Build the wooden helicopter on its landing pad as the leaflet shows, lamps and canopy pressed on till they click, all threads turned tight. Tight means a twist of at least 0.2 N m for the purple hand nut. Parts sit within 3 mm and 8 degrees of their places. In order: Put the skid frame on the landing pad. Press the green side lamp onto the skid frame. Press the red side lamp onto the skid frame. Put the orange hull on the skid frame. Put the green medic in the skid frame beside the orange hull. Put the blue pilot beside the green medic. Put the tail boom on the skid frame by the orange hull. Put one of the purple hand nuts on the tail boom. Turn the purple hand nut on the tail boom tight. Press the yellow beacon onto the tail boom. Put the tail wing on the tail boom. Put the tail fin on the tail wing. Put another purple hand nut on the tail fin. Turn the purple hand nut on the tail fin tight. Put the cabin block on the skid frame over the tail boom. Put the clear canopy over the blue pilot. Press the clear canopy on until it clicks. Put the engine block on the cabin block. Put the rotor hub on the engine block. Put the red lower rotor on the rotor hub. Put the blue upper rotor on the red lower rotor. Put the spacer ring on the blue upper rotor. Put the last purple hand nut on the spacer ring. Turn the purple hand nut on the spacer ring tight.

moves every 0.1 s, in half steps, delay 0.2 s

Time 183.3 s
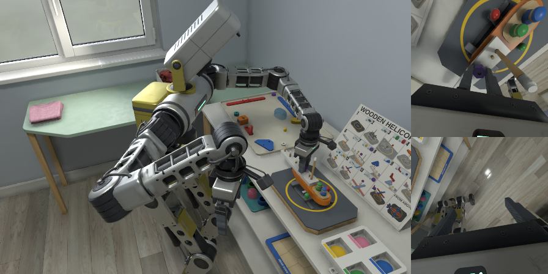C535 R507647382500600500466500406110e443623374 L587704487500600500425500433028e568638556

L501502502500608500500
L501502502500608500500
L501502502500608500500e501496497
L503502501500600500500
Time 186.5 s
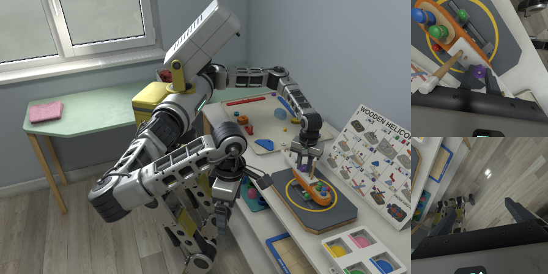C535 R507647382500600500466500406110e443623374 L587705488500600500420500559038e568637556

L499498498500396500500
L497500499500392500500
L500500500500392500500e500500500
L500500500500392500500
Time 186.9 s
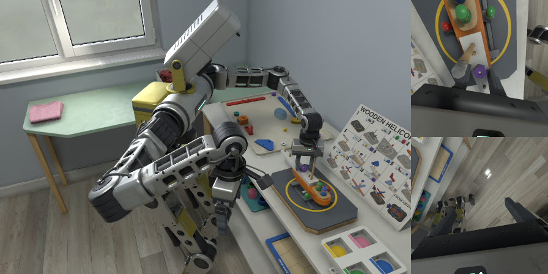C535 R507647382500600500466500406110e443623374 L587705488500600500400500504039e568637556

L500500500500392500500
L500500500500392500500e500500500
L500500500500392500500
L500500500500400500500
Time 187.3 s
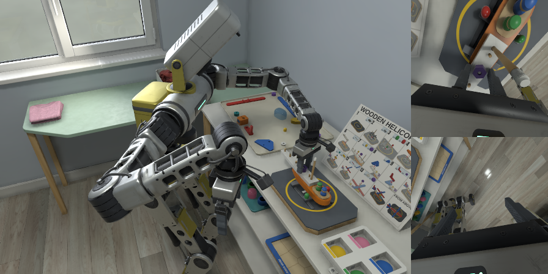C535 R507647382500600500466500406110e442623374 L587705488500600500427500432039e568638556

L500500500500436500500
L500500500500482500483
L500500500500540500500e501496497
L500502500500584500500
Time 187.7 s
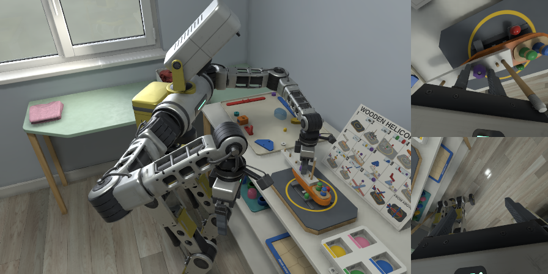C535 R507647382500600500466500406110e442623374 L587705488500600500476500403039e568638556

L500500500500604500500
L500500500501608502500e500494500
L500500500500608500500
L500500500500608500490
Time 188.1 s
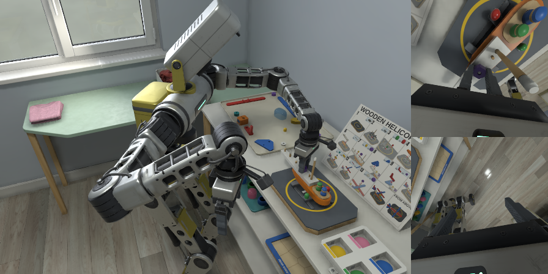C535 R507647382500600500466500406110e442623374 L587705488500600500426500433027e568638556

L501500502500608500500
L501500502500608500500e501494497
L501502502500608500500
L503502501500602500500
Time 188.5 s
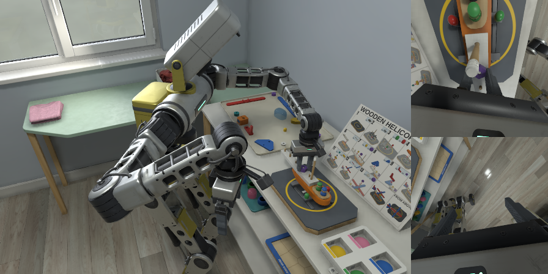C535 R507647382500600500466500406110e443623374 L587705487500600500400500506027e568638556

L503502501502564499500
L503500501502516499511
L503500501500460500500
L500500500500416500500e501496497
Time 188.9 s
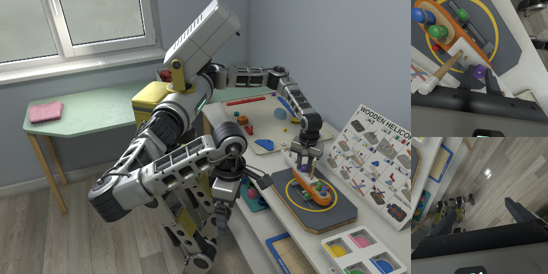C535 R507647382500600500466500406110e442623374 L587705488500600500419500559028e568637556

L500500500500396500500
L499500498500394500500
L500502500500392500500
L500500500500392500500e501498497
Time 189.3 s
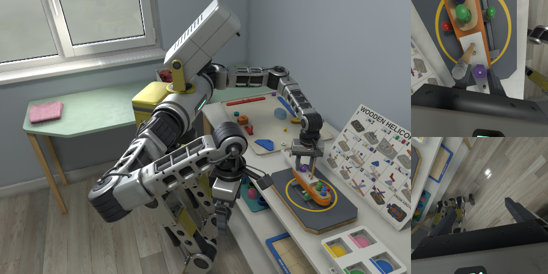C535 R507647382500600500466500406110e442623374 L587705488500600500400500504038e568637556

L500500500500392500500
L500500500500392500500
L500500500500392500500
L500500500500400500500e500498500
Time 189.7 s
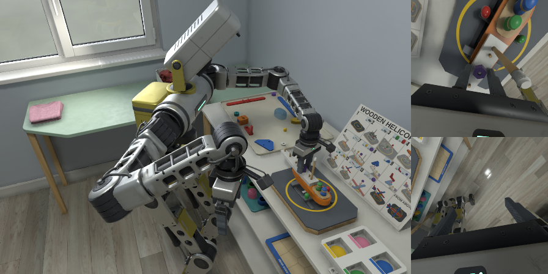C535 R507647382500600500466500406110e443623374 L587705487500600500427500432038e568637556

L498500501500436500500
L500500500500482500483
L500500500500532500500
L500500500500570500500
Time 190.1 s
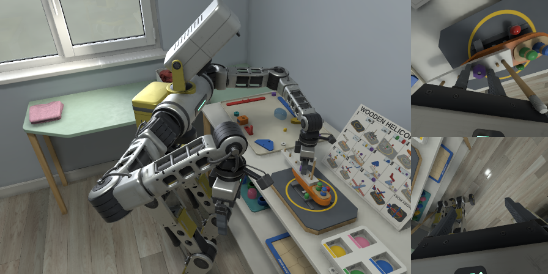C535 R507647382500600500466500406110e443623374 L587705488500600500475500403037e568638556

L500500500500586500500
L500500500500588500500
L500500500500590500490e501494497
L500500500500590500500
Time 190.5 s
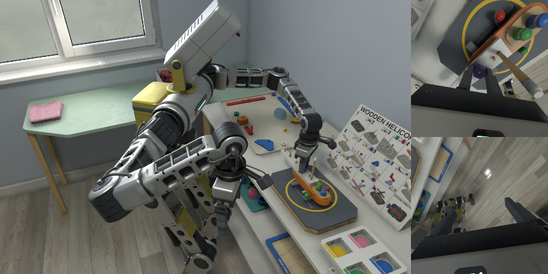C535 R507647382500600500466500406110e443623374 L587705488500600500433500426028e568638556

L500500500500590500500
L500500500500584500500
L500500500500552500500
L503500501500520500500
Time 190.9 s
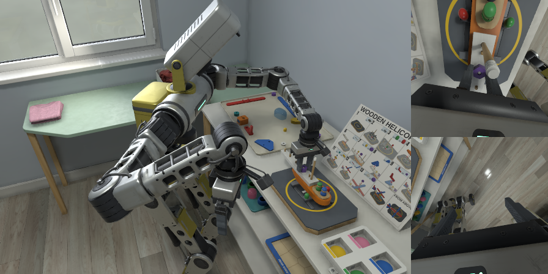C535 R507647382500600500466500406110e443623374 L587705488500600500402500482028e568637556

hold
hold
L500500500500458500510e501494497
L500500500500418500500
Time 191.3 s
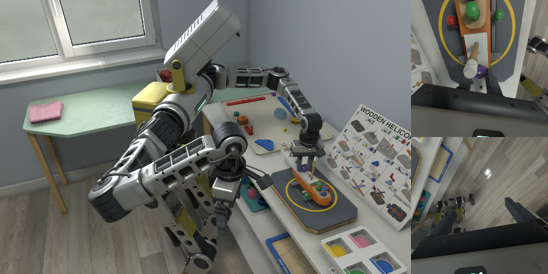C535 R507647382500600500466500406110e442623374 L587705488500600500400500498028e568638556

L500500500500402500500
L500500500500402500500
L500500500500402500500e501496497
L500500500500408500500
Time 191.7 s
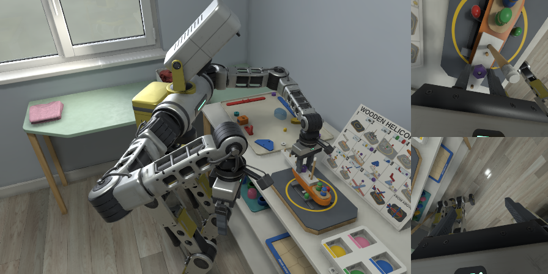C535 R507647382500600500466500406110e443623374 L587705488500600500416500446038e568638556

L500500500500442500500
L500500500500480500483
L500500500500500500500
L500500500500506500500
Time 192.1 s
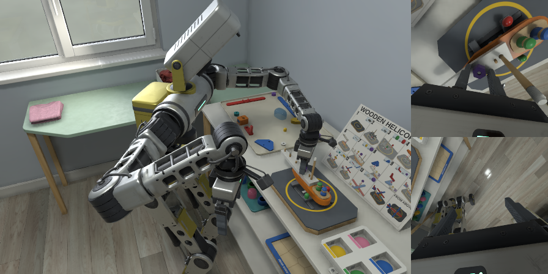C535 R507647382500600500466500406110e443623374 L587705488500600500455500411038e568637556

L500500500500506500500
hold
hold
L500500500500500500490
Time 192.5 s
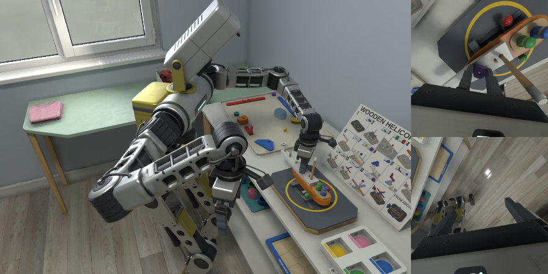C535 R507647382500600500466500406110e443623374 L587705488500600500452500412029e568637556

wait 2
L500500500500516500500
L500500500500530500500
L500500500500536500500
L500500500500536500500
L500500500500536500500
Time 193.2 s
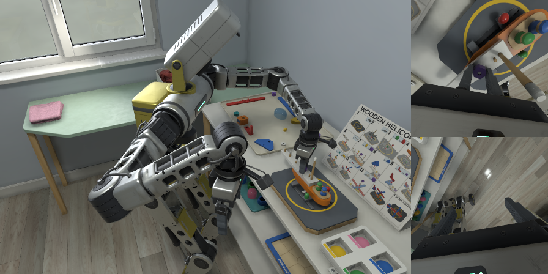C535 R507647382500600500466500406110e443623374 L587705488500600500443500418029e568638556

L500500500500536500500
L500500500500536500500
L500500500500534500500
L500500500500534500500
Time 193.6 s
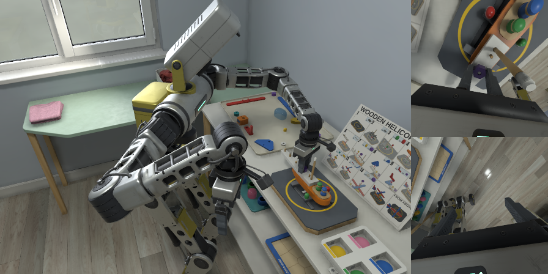C535 R507647382500600500466500406110e443623374 L587705488500600500423500436029e568638556

L500500500500536500500e501492497
L500500500500536500500
L500500500500536500500
L500500500500534500500
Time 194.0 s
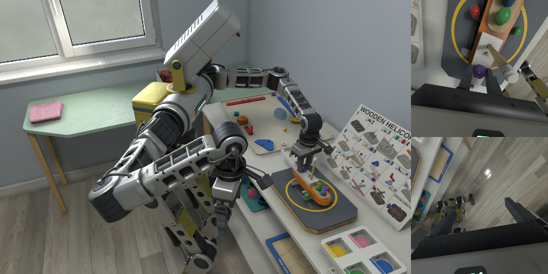C535 R507647382500600500466500406110e443623374 L587705488500600500409500458029e568637556

L500500500500534500500
L501500502500536500500
L501500502500536500500
L503500501500536500500
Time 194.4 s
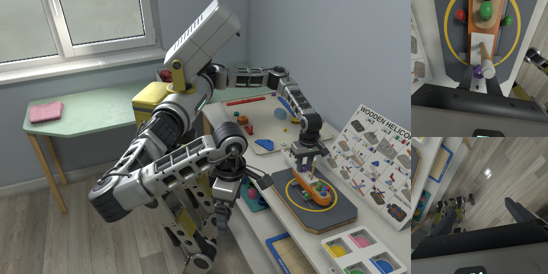C535 R507647382500600500466500406110e442623374 L587705488500600500402500482029e568637556

L502500499500536500500
L502500499500536500500
L500500500500536500500
L501500502500536500500
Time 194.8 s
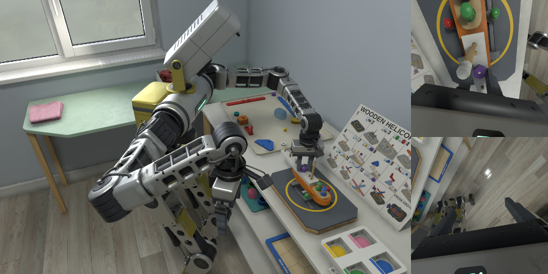C535 R507647382500600500466500406110e442623374 L587705488500600500400500509029e568638556

L501500502500536500500e501494497
L501500502502528499500
L501500502502520499500
L501500502500516500500
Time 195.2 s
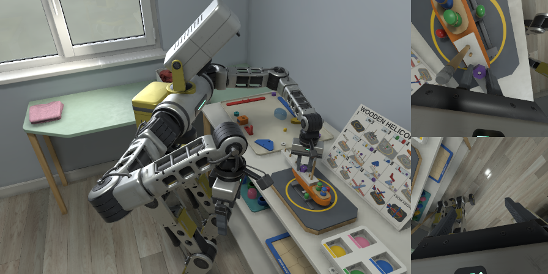C535 R507647382500600500466500406110e442623374 L587705487500600500406500533029e568637556

L501500502500514500500
L501500502500514500500
L503500501500516500500
L500500500500496500500
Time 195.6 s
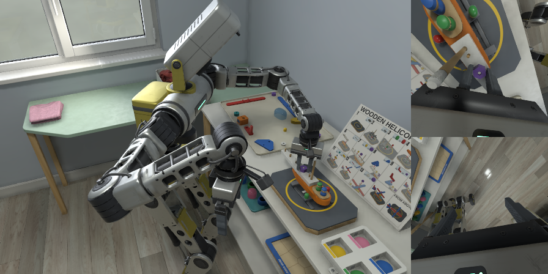C535 R507647382500600500466500406110e442623374 L587705487500600500410500543029e568637556

hold
hold
hold
hold
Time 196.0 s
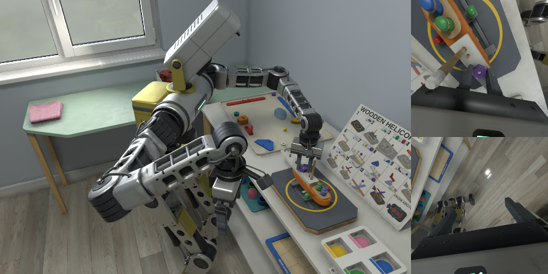C535 R507647382500600500466500406110e442623374 L587705487500600500410500544029e568637556

L500500500500504500500
L500500500500510500500
L500500500
hold
hold
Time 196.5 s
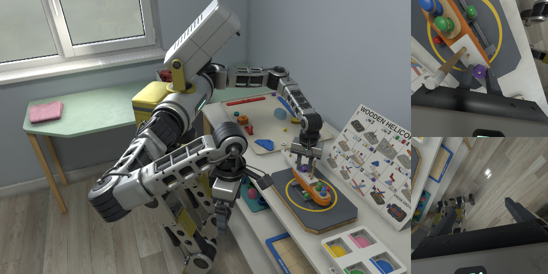C535 R507647382500600500466500406110e442623374 L587705488500600500411500546029e568637556

hold
hold
L500500500500506500510
hold
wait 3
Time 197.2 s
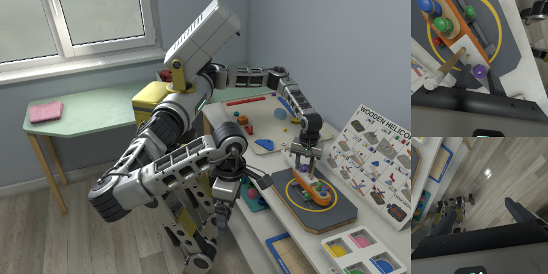C535 R507647382500600500466500406110e442623374 L587705488500600500412500547039e568637556

hold
L500482500
L500464504
L502450521
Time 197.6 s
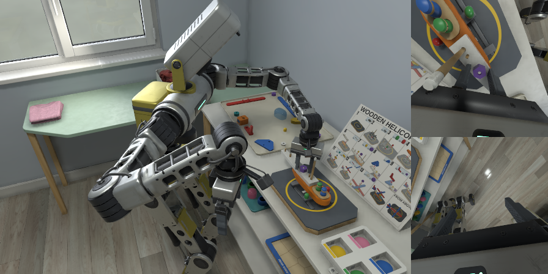C535 R507647382500600500466500406110e442623374 L587705488500600500412500548039e568637556

L502450546500504500500
L505466573500510500500
L505490596500516500500e483490587
L506504606501516502500e475492595
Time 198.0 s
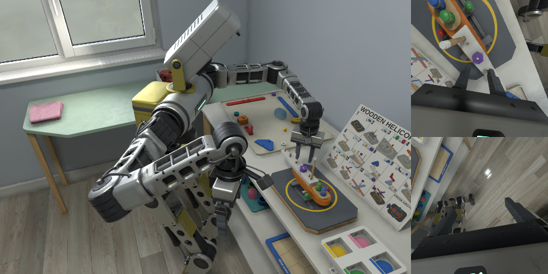C535 R507647382500600500466500406110e442623374 L587695494500600499413500550039e568633561

L506508606501516502500e468496589
L505512605500518500500
L505518605500518500500
L507520604502518499500
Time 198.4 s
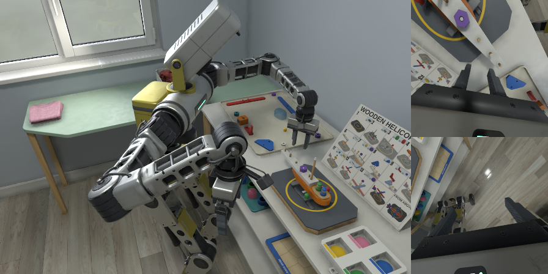C535 R507647382500600500466500406110e442623374 L588695516500600499420500560039e563632580

L507520604502516499500
L505522605501516502500
L505522605501518502500
L506522602500518500500
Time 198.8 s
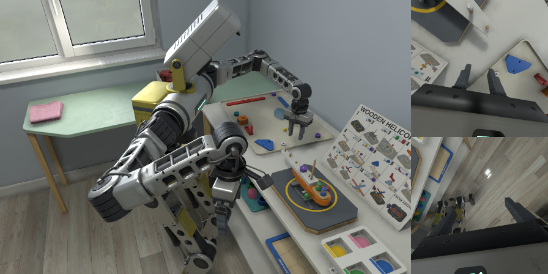C535 R507647382500600500466500406110e442623374 L589700538500600500428500570039e553633597

L506522602500516500500
L507522604502516499500
L507520604502518499500
L505520600500518500500
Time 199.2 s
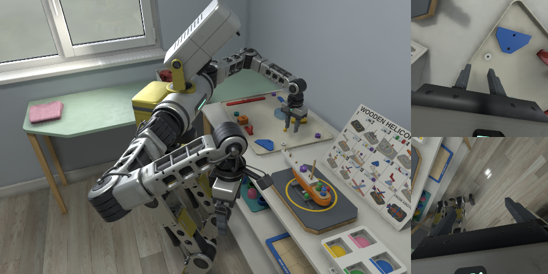C535 R507647382500600500466500406110e442623374 L591704561500600500438500578039e542634609

L505520596500516500500
L505518582500514500500
L504514567500512500500
L503510547502508499500
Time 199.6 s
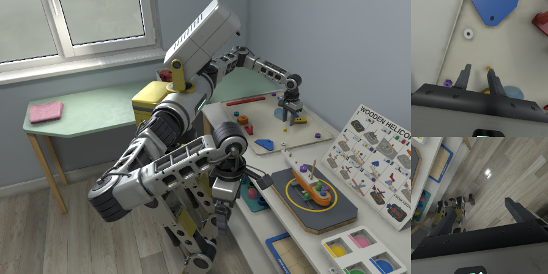C535 R507647382500600500466500406110e442623374 L592709582500600500448500585039e533634615

L503506532502506499500
L501504515
hold
L500500500
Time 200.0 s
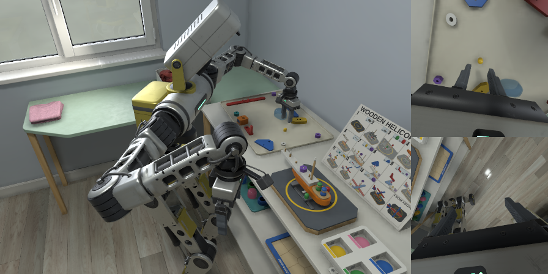C535 R507647382500600500466500406110e442623374 L592711591500600500453500588039e529634617

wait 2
Re504508500 L500514500500500500496e500512500
L498530501
L498546501
L500554500
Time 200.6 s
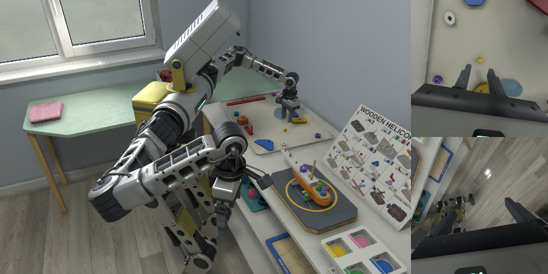C535 R507647382500600500466500406110e443623374 L592712591500600500453500588035e529635617

L500552500
L500540500
L500528500
L500522500
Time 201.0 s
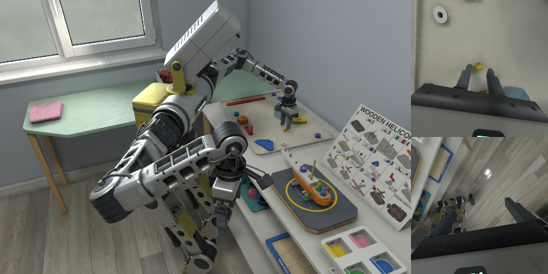C535 R507647382500600500466500406110e443624374 L592722591500600500453499588035e532637616

hold
L500504500
hold
L500500500498500501466
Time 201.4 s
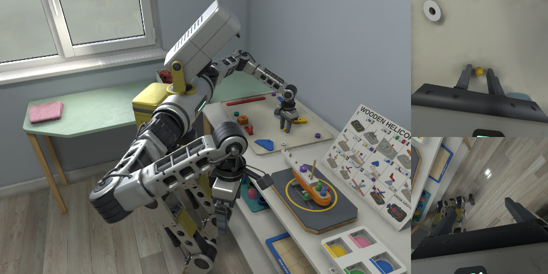C535 R507647382500600500466500406110e443624374 L592727591500600500453499588035e533639615

hold
hold
hold
hold
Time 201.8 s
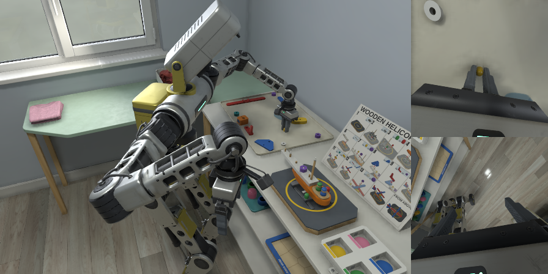C535 R507647382500600500466500406110e443624374 L592727591499600500453500588016e533639615

hold
L498490483
L496478464
L494462443501502497500
L492452426500504500500
L491446413500504500500
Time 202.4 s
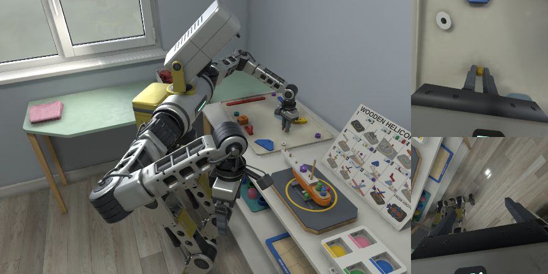C535 R507647382500600500466500406110e443624374 L592724586500600500453500588016e533638615

L490444407500504500500
L489442405500504500500
L491442404500504500500
L491442404500504500500e542490468
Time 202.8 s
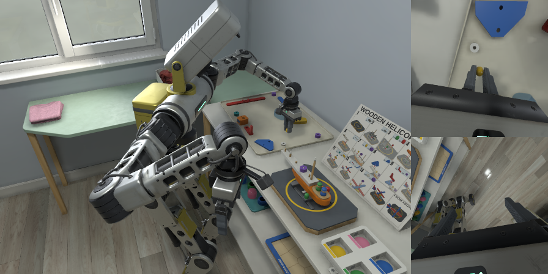C535 R507647382500600500466500406110e443624374 L590712568501600500456500590016e536638613

L490442407500504500500e546484462
L490442407500504500500
L489444405499504503500
L490446402498506501500
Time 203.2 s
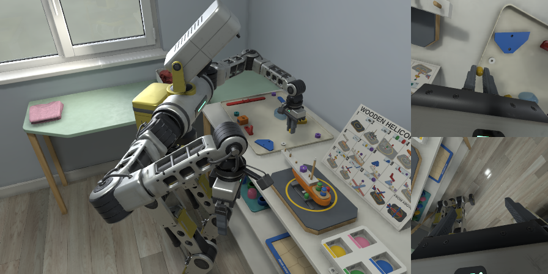C535 R507647382500600500466500406110e443624374 L587700548501600500458500591016e544636606

L490454402500506500500
L487474397500504500500
L490496394500504500500
L489518396500504500500e543502416
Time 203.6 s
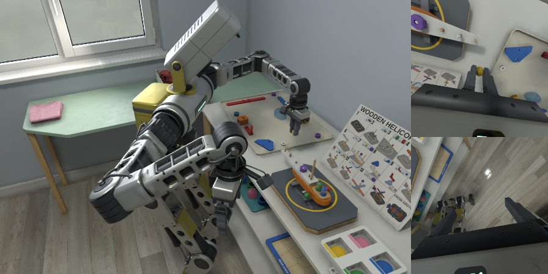C535 R507647382500600500466500406110e443624374 L585689527501600500462500592016e555633595

L491534404
L490540422497502499500
L493540441
L497536466500502500500
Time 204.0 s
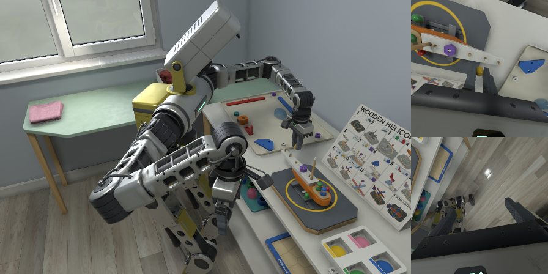C535 R507647382500600500466500406110e443624374 L583694505500600501464499593016e564634577

L499528485
L498516496
hold
hold
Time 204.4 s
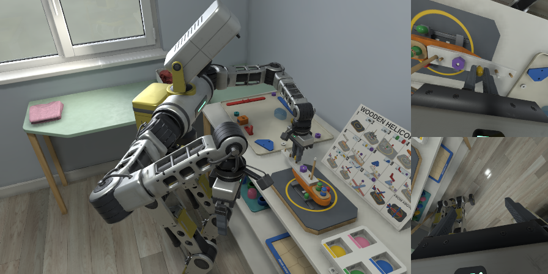C535 R507647382500600500466500406110e443624374 L582700499500600501465499594016e566638569

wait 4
L503500501
L505500502
L505504502
L503508501
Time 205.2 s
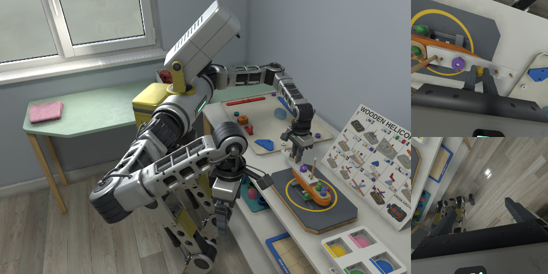C535 R507647382500600500466500406110e443624374 L582701499500600501465500594016e566638569

L500510500
L498512501
L498512501
L500512500
